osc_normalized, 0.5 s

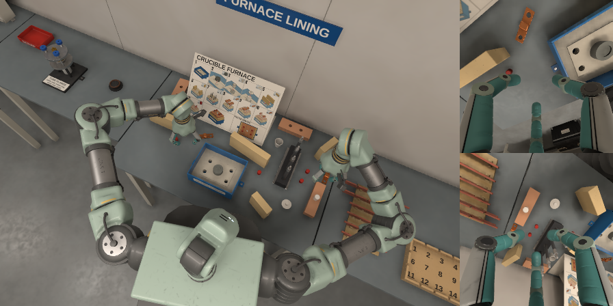R 424 -347 1030, -1 0 -100, 31 95 0, 43, tips 0 -31 147, 25 14 146, -25 14 146. L 526 194 913, 0 -1 -100, -25 -97 1, 60, tips 0 38 146, 33 -19 146, -33 -19 146. Base. Camera -28 -37 1953, 45 3 -89, 19 -98 6

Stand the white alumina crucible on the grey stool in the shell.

[0.608, 0.378, 0.001, -0.002, 0.006, -0.233, 0.33, 0.000, 0.000, 0.000, 0.000, 0.000, 0.000, 0.000, 0.000, 0.000, 0.294, 0.618, 0.131, 0.009, 0.002, 0.000, 0.16, 0.000, 0.000, 0.000, 0.000, 0.000, 0.000, 0.000, 0.000, 0.000, 0.000, 0.000, 0.000]
